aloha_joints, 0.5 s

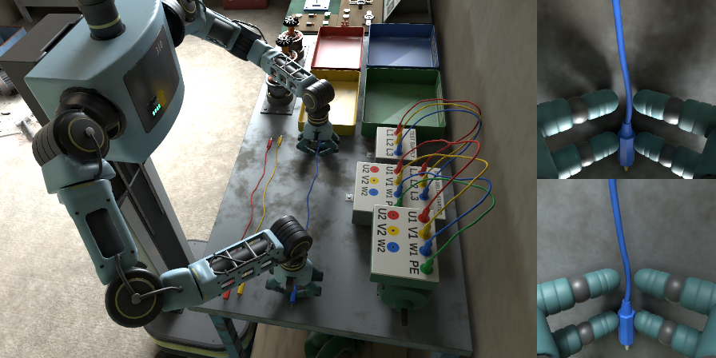R joints 33 44 -59 96 50 -81 44, 430 -215 -8, 0 0 -100, 100 1 0, 8, tips 19 -12 109, 19 13 109, -19 13 109, -19 -13 109. L joints 25 44 -48 97 47 -84 39, 426 240 -8, 0 0 -100, -100 -1 0, 9, tips 19 12 109, 19 -13 109, -19 -13 109, -19 14 109. Torso joints 782. Base. Camera 539 -645 894, -20 63 -75, 97 20 -9
[0.431, 0.765, -0.842, 1.694, 0.824, -1.460, 0.678, 0.08, 0.019, 0.012, 0.109, 0.019, -0.013, 0.109, -0.019, -0.013, 0.109, -0.019, 0.014, 0.109, 0.574, 0.759, -1.031, 1.674, 0.877, -1.416, 0.761, 0.08, 0.019, -0.012, 0.109, 0.019, 0.013, 0.109, -0.019, 0.013, 0.109, -0.019, -0.013, 0.109, 0.782, 0.000, 0.000, 0.000]

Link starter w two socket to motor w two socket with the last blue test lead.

[0.432, 0.764, -0.842, 1.691, 0.824, -1.459, 0.677, 0.00, 0.019, 0.002, 0.109, 0.019, -0.005, 0.109, -0.019, -0.014, 0.109, -0.019, 0.015, 0.109, 0.574, 0.758, -1.032, 1.671, 0.876, -1.415, 0.759, 0.00, 0.019, -0.002, 0.109, 0.019, 0.005, 0.109, -0.019, 0.014, 0.110, -0.019, -0.014, 0.109, 0.782, 0.000, 0.000, 0.000]
